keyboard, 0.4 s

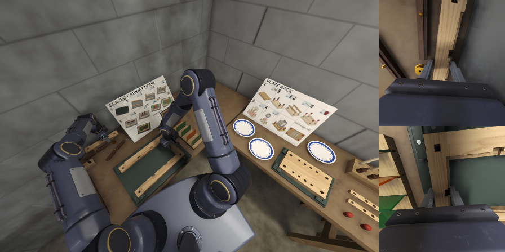R -118 753 383, 0 100 1, -71 1 -71, 40. L -576 767 446, -8 99 8, -71 -11 69, 44. Base. Camera 768, 0 81 58, 100 0 0

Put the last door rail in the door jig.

R> x9 L> d4 f3 s5 k4 e1 l4 x1
